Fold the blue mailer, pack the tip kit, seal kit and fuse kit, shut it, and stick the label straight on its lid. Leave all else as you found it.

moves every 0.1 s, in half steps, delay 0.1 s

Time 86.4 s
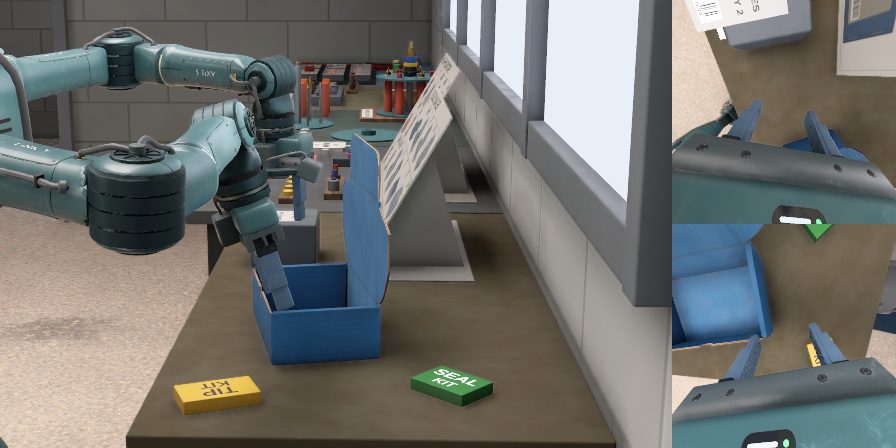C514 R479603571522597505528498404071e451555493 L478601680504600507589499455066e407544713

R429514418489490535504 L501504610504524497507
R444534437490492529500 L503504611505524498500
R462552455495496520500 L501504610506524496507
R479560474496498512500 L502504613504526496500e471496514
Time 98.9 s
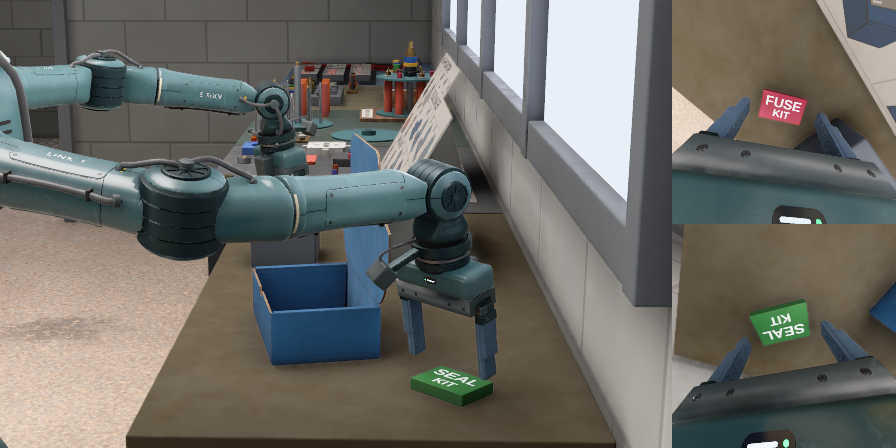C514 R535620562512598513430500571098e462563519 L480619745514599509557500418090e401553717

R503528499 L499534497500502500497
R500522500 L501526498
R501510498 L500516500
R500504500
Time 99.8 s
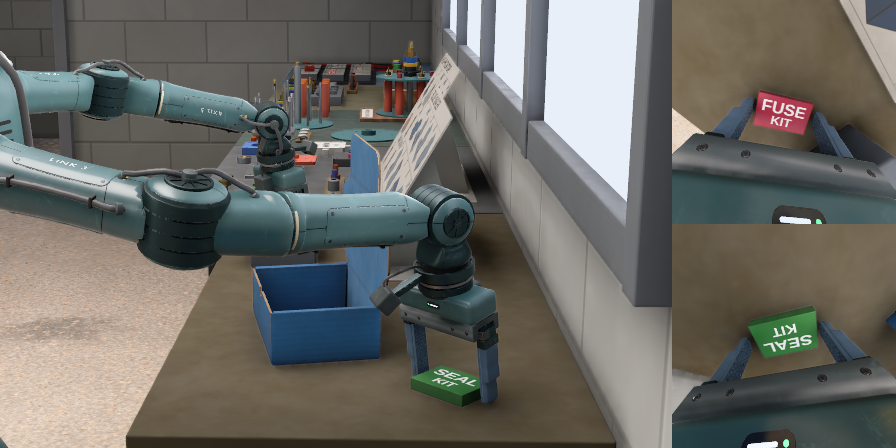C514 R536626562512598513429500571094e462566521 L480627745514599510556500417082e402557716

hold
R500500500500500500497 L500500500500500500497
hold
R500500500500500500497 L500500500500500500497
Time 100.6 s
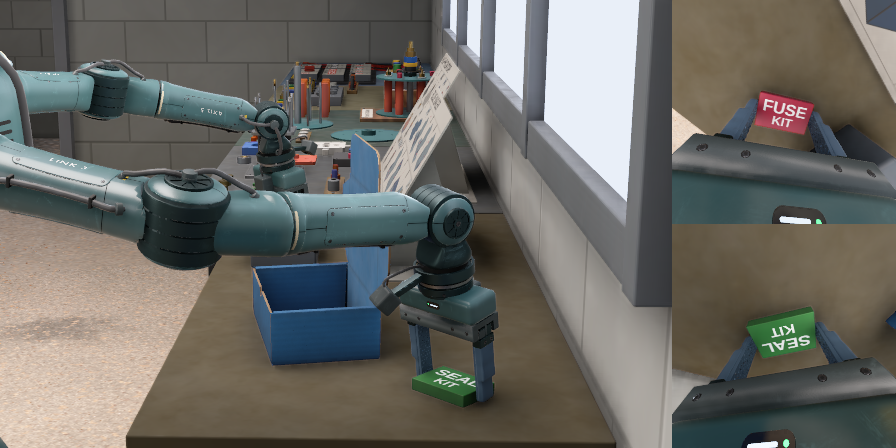C514 R536626562512598513429500571082e462566521 L480626745514599510556500417070e402557716

hold
R500500500500500500497
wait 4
R500484500 L500484500
R500462500 L501464498
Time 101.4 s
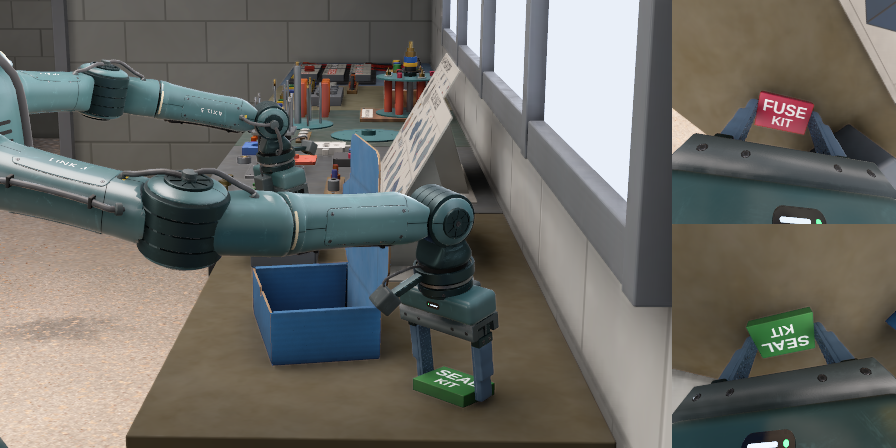C514 R536626562512598513429500571078e462566520 L479626745514599510556500417070e401556717

R502428501 L501430498
R498408499 L500408500
R487404496500496500500 L501404494500496500500
R471414490500490500500 L501416480500494500500
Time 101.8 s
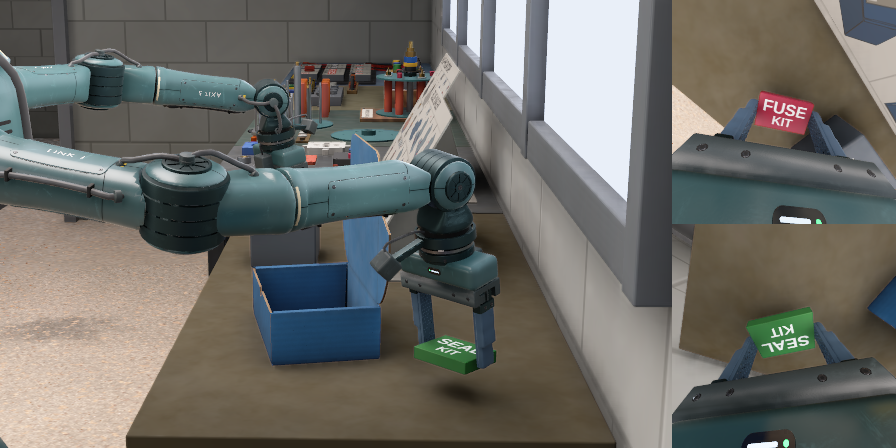C514 R536614562512598512429500571078e462560519 L479614745514598510556500417070e400552718

R444442481500478500500 L501442462500490500500
R419468475500470500500 L499470448500486500500
R399488470500464500500 L499490435499482502500
R391496473500460500500 L499498430497480501500e497486501
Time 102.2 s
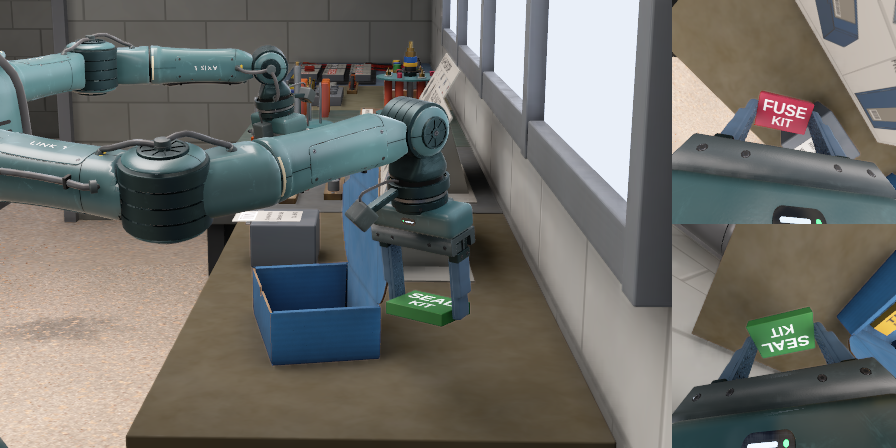C514 R522600557511598514419501558078e456557501 L479601736513598511563500422070e397546719

R394502492501458503500 L499500430498480499500e497488501
R404500517501458503500 L499500430500480500500
R424502554499458502500 L500502428500478500500
R449502584500458500500 L500502428500478500500
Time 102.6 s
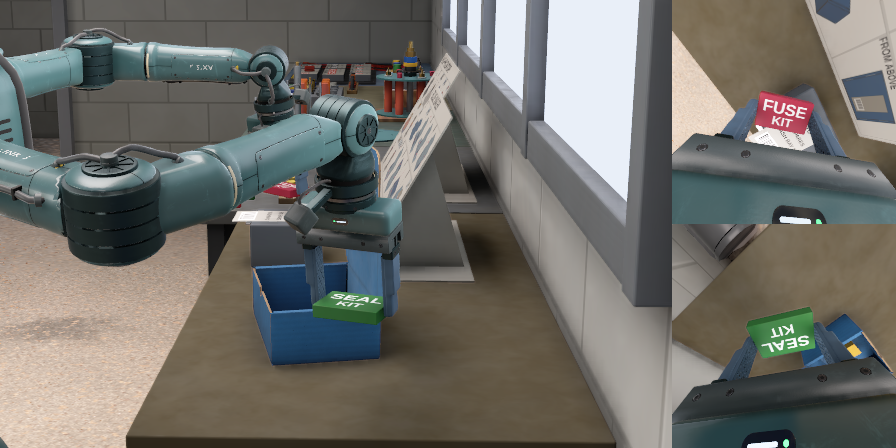C514 R501600557506598517405500532078e450557492 L479601722511598513574501432070e398545719

R469502607501458503500 L500500428497480501500
R483502615501460503500 L500500428497480501500
R491504614500460500500 L500500428500480500500
R492510610500462500500 L501502427500480500500
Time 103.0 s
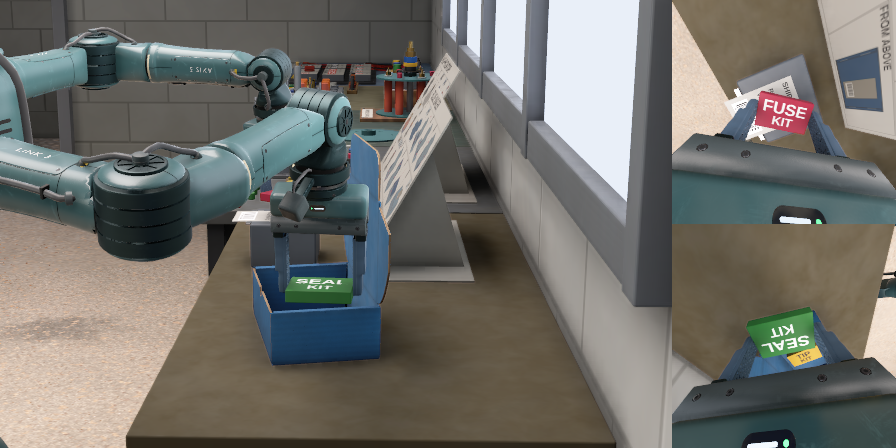C514 R495601579500599517400500503078e459559508 L479601707509599514583500445070e401544717

R495528591502470501500 L500500428500478500500
R498552571502480501500 L498500428499478502500
R501578543501490498500 L498500428500480500500
R504586524501496498500 L500500428498480499500
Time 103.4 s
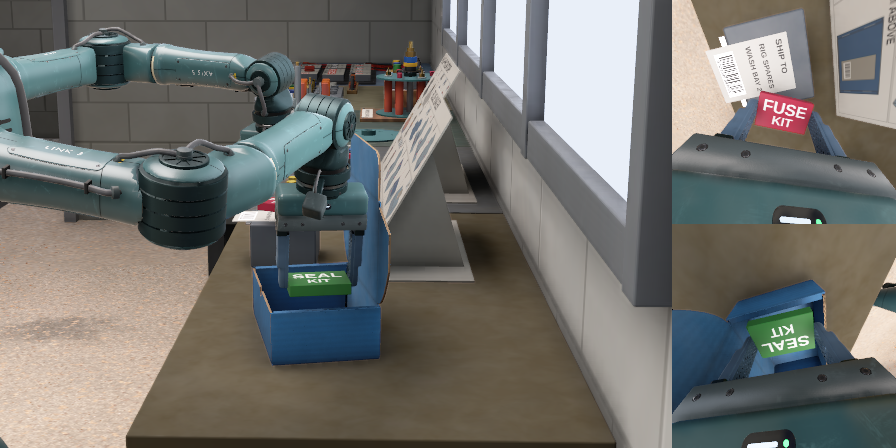C514 R494606596496599517401499484078e462561519 L479601693507598516590501456070e405544714

R504580511 L500500428498480499500
R503560504 L499500430499480502500e533490474
R499542502e497512501 L497500429499480502500
R500526500 L500498433500480500500
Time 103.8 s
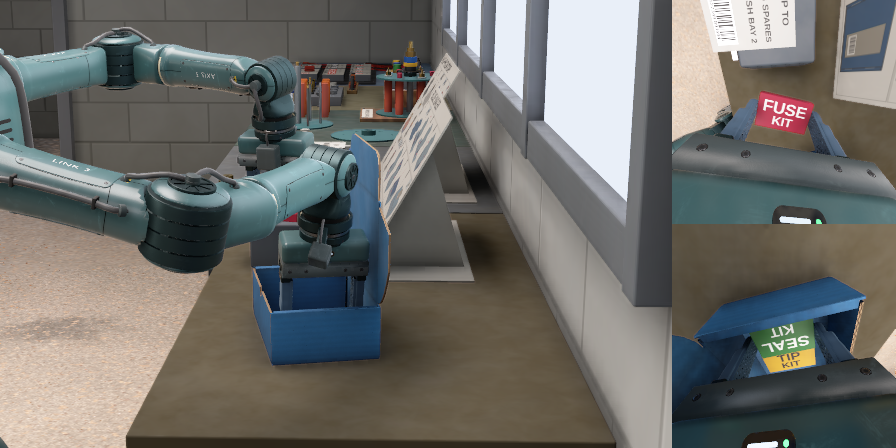C514 R495623599496598517402500482078e462569523 L478601677504599517596501471070e413542708

R502512501 L499500444500482500500
R500506500500500500503 L500500460500488500500
R500498500 L499500475
R498492499500500500504 L501500489498498499500
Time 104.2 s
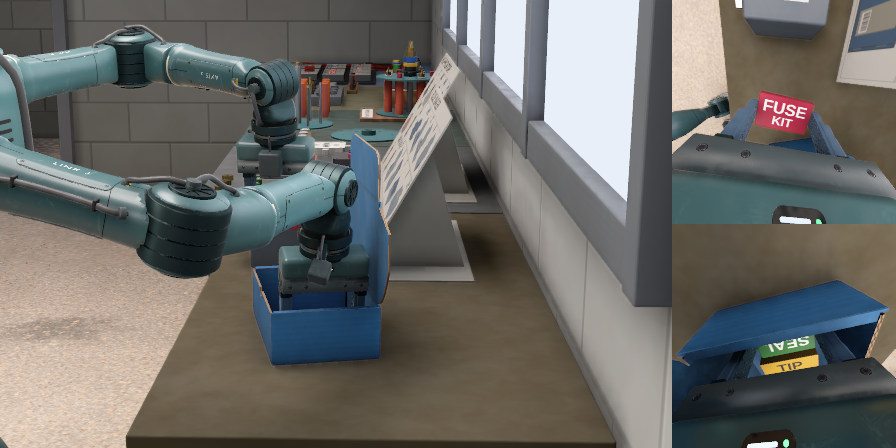C514 R495626599497598517402500482081e462569523 L478601667503598517598500482070e418542705

R500478500
R500460500 L500500500
R496438498498500499500
R492420498496500498497
